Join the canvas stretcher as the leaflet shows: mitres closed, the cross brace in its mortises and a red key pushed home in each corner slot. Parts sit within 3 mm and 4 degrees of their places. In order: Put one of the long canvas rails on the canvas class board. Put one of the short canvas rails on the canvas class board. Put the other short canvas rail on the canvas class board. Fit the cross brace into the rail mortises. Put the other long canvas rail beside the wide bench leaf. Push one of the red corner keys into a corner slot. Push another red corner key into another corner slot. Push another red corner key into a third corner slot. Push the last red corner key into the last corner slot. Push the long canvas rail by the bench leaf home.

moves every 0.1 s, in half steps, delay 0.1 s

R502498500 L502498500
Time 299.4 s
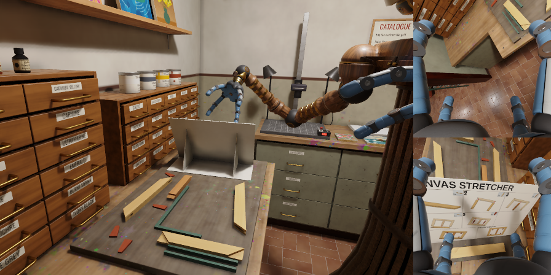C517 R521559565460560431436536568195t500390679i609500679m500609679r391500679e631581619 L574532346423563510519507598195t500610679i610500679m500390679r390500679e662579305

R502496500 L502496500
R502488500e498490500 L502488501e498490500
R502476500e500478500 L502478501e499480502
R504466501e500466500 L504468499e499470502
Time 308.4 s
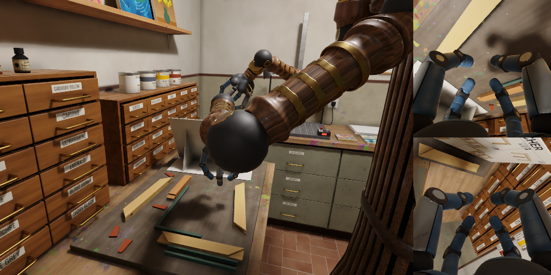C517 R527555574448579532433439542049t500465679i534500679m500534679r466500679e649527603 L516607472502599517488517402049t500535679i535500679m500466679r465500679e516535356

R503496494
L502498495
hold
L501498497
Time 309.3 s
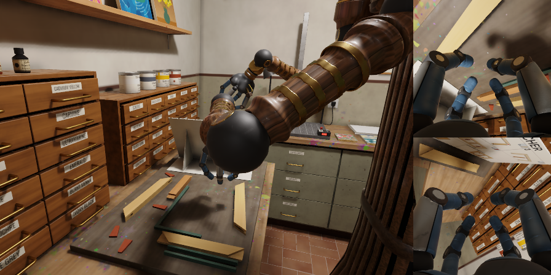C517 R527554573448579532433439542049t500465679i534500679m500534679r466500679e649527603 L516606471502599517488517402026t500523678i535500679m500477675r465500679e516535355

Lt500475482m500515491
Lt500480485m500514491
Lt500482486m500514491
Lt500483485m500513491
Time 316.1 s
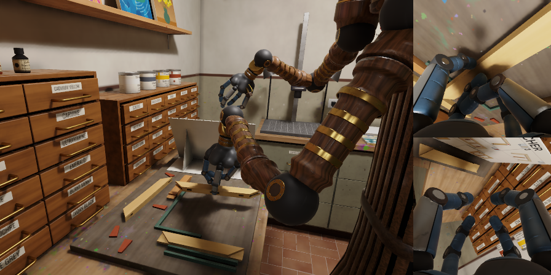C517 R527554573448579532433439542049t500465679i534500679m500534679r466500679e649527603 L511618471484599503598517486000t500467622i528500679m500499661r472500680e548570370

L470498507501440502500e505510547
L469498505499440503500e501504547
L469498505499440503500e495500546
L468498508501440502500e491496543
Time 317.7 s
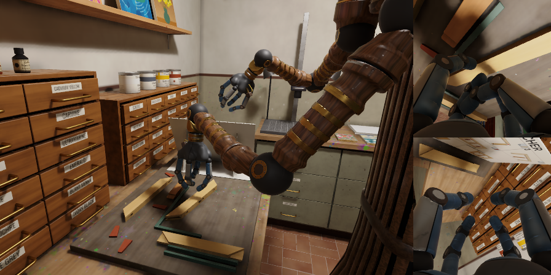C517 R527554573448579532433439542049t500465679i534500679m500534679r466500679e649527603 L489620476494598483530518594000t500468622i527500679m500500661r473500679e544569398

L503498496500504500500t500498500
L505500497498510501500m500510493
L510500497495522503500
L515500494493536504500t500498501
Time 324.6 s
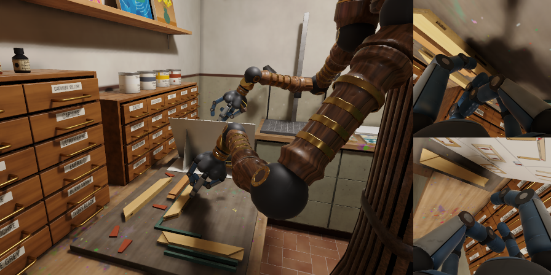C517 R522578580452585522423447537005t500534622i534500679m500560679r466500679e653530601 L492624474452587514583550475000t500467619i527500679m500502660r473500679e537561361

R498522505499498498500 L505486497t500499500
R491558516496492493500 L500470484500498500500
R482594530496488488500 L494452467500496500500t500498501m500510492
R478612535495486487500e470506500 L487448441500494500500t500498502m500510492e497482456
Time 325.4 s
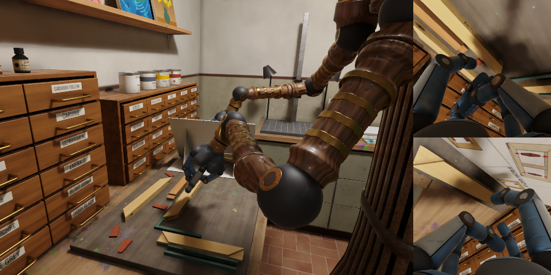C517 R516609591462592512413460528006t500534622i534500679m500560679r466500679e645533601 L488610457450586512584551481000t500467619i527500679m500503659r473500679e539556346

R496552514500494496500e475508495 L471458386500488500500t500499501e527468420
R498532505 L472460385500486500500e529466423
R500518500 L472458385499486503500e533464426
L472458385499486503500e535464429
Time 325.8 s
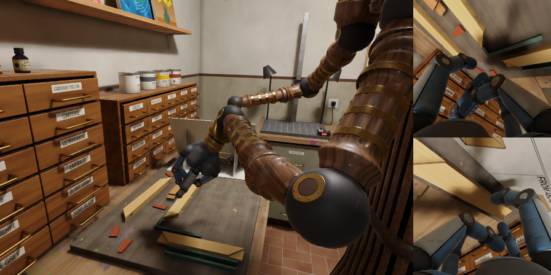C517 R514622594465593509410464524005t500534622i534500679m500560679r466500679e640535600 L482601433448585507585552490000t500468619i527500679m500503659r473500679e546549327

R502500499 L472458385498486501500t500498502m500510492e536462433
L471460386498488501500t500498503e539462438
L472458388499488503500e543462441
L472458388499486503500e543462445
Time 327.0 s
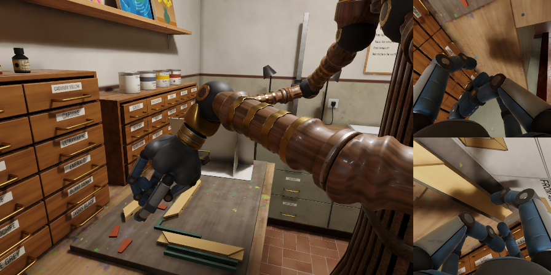C517 R514623594465593510410464524006t500534622i534500679m500560679r466500679e640535599 L467579374445583495583555508000t500467618i527500679m500504659r473500679e570529296

hold
L502500499
Lt500499501
hold
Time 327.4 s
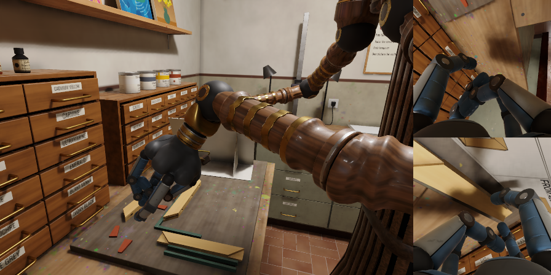C517 R514623594465593510410464524005t500534622i534500679m500560679r466500679e640535599 L467579374445583495583555508000t500468619i527500679m500504658r473500679e570529296

R503498501 L503500501
Lt500498502
Lt500498503
hold
Lt500498504
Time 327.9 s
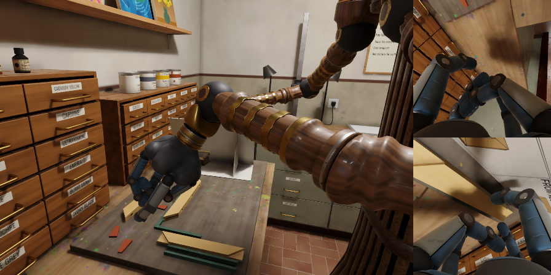C517 R514623594465593510410464524005t500534622i534500679m500560679r466500679e640535599 L467580374445583495583555508000t500467618i527500679m500504658r473500679e570529296

R502500499
R502504499
R502510499 Lt500499502m500510493
R502516499 Lt500499501
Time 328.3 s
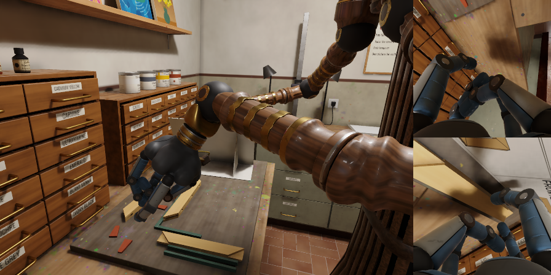C517 R514624594465593510410464524006t500534622i534500679m500560679r466500679e640536599 L467580374445583495583555508000t500467619i527500679m500504658r473500679e570529296

R502520499
R502522499500498500500 Lt500498502
R502518499 Lt500498503m500510492
R502512499500500500500 Lt500498504
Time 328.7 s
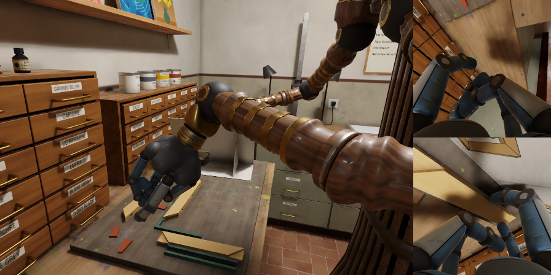C517 R514629594465593509410464524005t500534622i534500679m500560679r466500679e640537598 L467580374445583495583555508000t500467618i527500679m500504659r473500679e570529296

R502506499
hold
hold
Lt500499502m500510493
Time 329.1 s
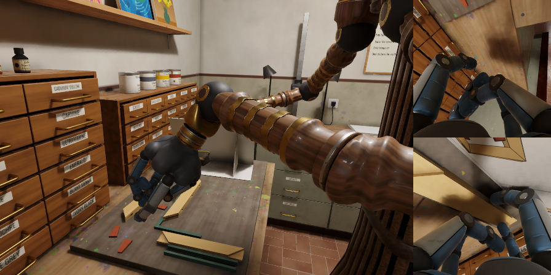C517 R514630594466593509410464524005t500534622i534500679m500560679r466500679e639538597 L467580374445583495583555508000t500467619i527500679m500503659r473500679e570529296

Lt500499501
Ri493500500r507500500
Lt500499502m500510492
Lt500498503m500510492
Ri496500500 Lt500498504
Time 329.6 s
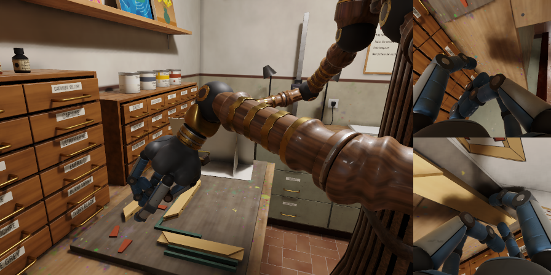C517 R514630594465593509410464524006t500534622i529500679m500560679r471500679e639538597 L467580374445583495583555508000t500467618i527500679m500504658r473500679e570529296

Ri496500500r502500500
Ri495500499r503500499
Ri494500498r505500499
Ri493500496r506500498 Lt500499502
Rr507500498 Lt500499501
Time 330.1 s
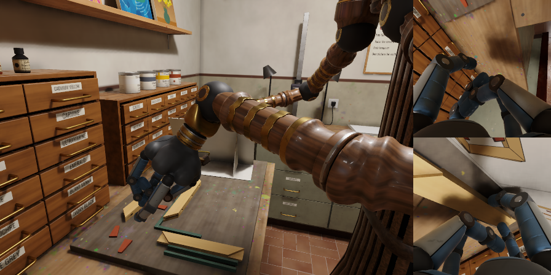C517 R514630594465593509410464524005t500534622i528500680m500560679r471500679e639538597 L467580374445583495583555508000t500467618i527500679m500504659r473500679e570529296

Ri494500496r508500497
Lt500499502
Lt500498503
Lt500498504
R502496499
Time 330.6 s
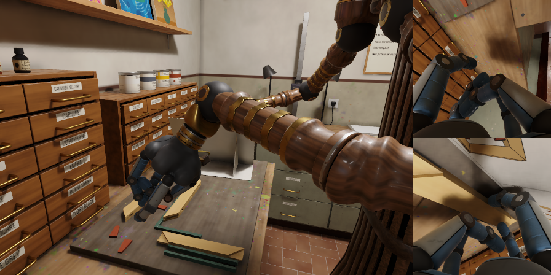C517 R514630594466593509410464524005t500534622i528500679m500560679r473500680e639538597 L467580374445583495583555508000t500467618i527500679m500504658r473500679e570529296

R502488499
R502476499
R502462499 Lt500499502
R502450499e500474516 Lt500499501
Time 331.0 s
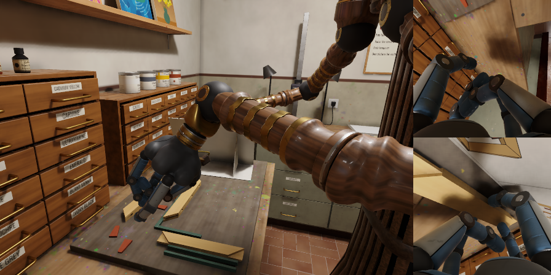C517 R514628594465593509410464524006t500534622i528500679m500560679r473500680e640538598 L467580374445583495583555508000t500467618i527500679m500504658r473500679e570529296

R502442499
R504436495500498500500 Lt500499502
R510434490500494500500 Lt500498503
R522432477499486498500 Lt500498504
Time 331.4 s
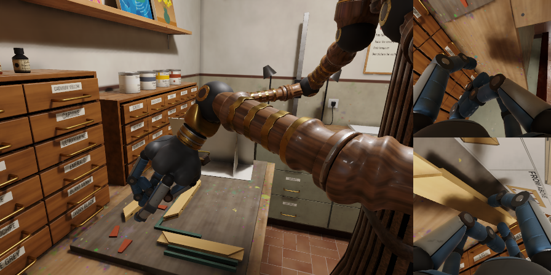C517 R514616594465593509410464523005t500534622i528500679m500560679r473500680e641532601 L467580374445583495583555508000t500467618i527500679m500504658r473500679e570529296

R533426464500476500500e524452523
R542418455500470500500e532442526
R549410447497466499500e536438524
R552404440497462499500e535436522 Lt500499502
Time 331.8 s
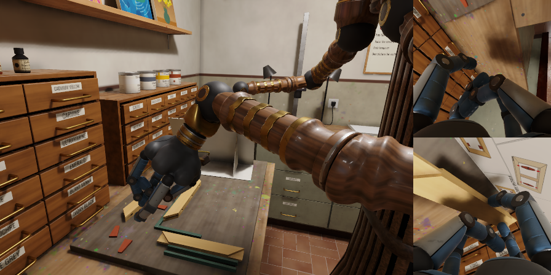C517 R521600586464593504407464508006t500534622i528500679m500560679r473500680e647522606 L467580374445583495583555508000t500467618i527500679m500504658r473500679e570529296

R554404439499460498500e532432521
R554406439499460498500e528432519
R552404440497460499500e526432515
R551406439497460499500e521432514 Lt500499503
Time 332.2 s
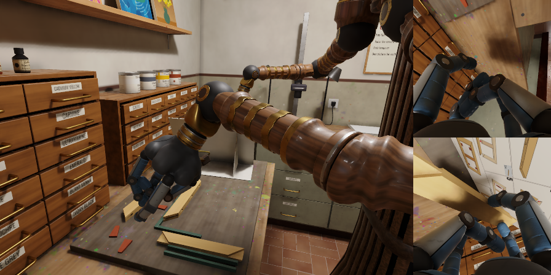C517 R532580573465593494408464482005t500534622i528500679m500560679r473500680e656508610 L467580374445583495583555508000t500467618i527500679m500504658r473500679e570529296

R550408437497460499500 Lt500498504
R542418430499458498500
R529436419499454498500
R514458404497450499500 Lt500499504
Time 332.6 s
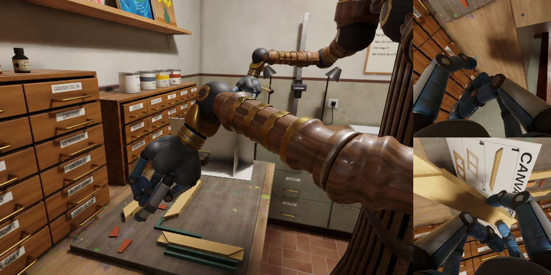C517 R543560559468593484418465455006t500534622i528500678m500560679r473500680e660495613 L467580374445583495583555508000t500467618i527500679m500504658r473500679e569529296

R500478391497446499500e421488513 Lt500499502
R491492382499444498500e394492514
R488498377499442498500e374500506
R488498377497442499500e369506498
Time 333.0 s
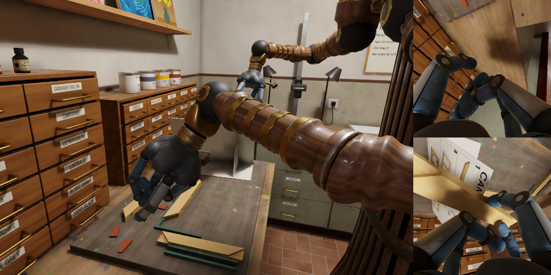C517 R544554536477594473441465427005t500534622i528500678m500560679r473500680e644491615 L467580374445583495583555508000t500467618i527500679m500504658r473500679e569529296

R488498377497442499500e363506490 Lt500499503
R488498377498444501500e353504477 Lt500499504
R488498377498444501500e349506463
R488498377498444501500e349506452
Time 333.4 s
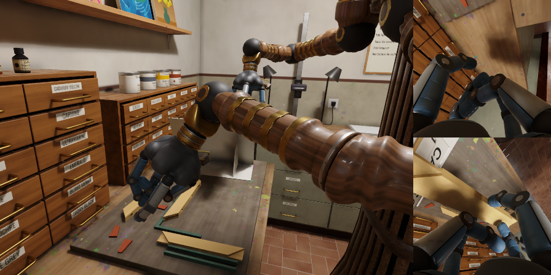C517 R541555509492594466478465409005t500534622i528500678m500560679r473500680e614491613 L467580374445583495583555508000t500467618i527500679m500504658r473500679e569529296

R488498377498444501500e347504435
R488500377500444500500e349506422 Lt500499502
R489502379500444500500e356508409
R486510385498446501500e373512403
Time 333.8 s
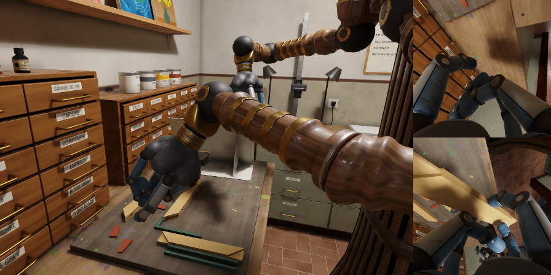C517 R539555482507594466518465408006t500534622i528500678m500560679r473500680e580491599 L467580374445583495583555508000t500467618i527500679m500504658r473500679e570529296

R479526398498450501500e392520401
R470548414498452501500e410524405 Lt500498503
R463572431498456501500 Lt500498504
R456588444498462501500
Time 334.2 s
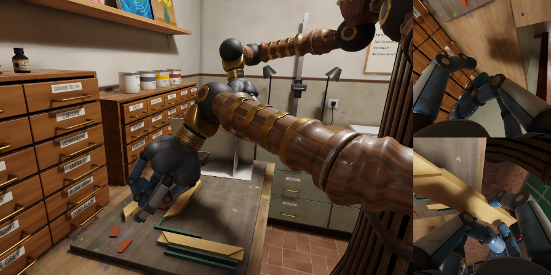C517 R534561458521594472553465422005t500534622i528500678m500560679r473500680e554495577 L467580374445583495583555508000t500467618i527500679m500504658r473500679e570529296

R451596451498464501500e454544418
R450600454499462503500
R450602454499462503500 Lt500499502
R452602453499464503500e466540403
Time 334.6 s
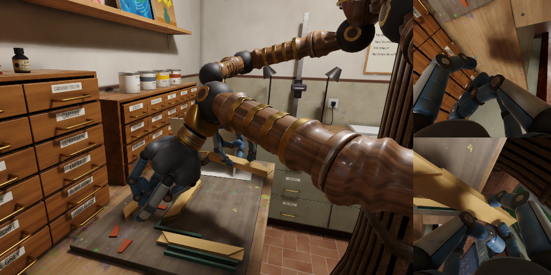C517 R524582446530593479573463442006t500534622i528500678m500560679r473500680e543504557 L467580374445583495583555508000t500467618i527500679m500504658r473500679e570529296

R452600453500464504500
R455592458498466505500
R461582466498472505500 Lt500499503
R472566477500480504500e492524430 Lt500498504
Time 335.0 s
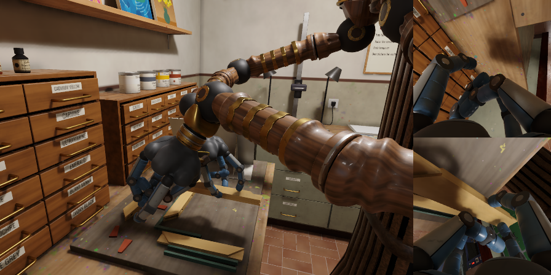C517 R513603435535593487586463466005t500534622i528500678m500560679r473500680e537514534 L467580374445583495583555508000t500467618i527500679m500504658r473500679e570529296

R484550491500490504500e495514453
R493542499500496504500
R497540504 Lt500499504
R501542502 Lt500499502
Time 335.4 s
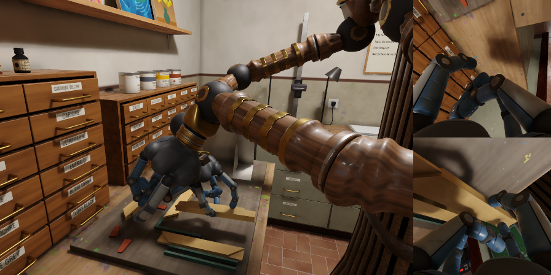C517 R509616432536593491590463475006t500534622i528500678m500560679r473500680e536518523 L467580374445583495583555508000t500467618i527500679m500504658r473500679e570529296

R501542502
R501540502
R502538504e503516485
R504530503 Lt500499503
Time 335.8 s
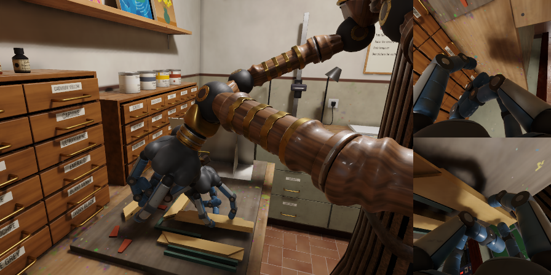C517 R508626432535593491590464475005t500534622i528500678m500560679r473500680e538523520 L467580374445583495583555508000t500467618i527500679m500504658r473500679e570529296

R502516504 Lt500499504
R503506501
R503502501
hold
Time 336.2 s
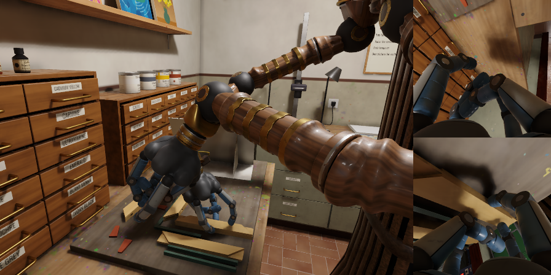C517 R508630432535593491590464475005t500534622i528500679m500560679r473500679e538525519 L467580374445583495583555508000t500467618i527500679m500504658r473500679e570529296

Lt500499502
hold
hold
R501500502500502500500
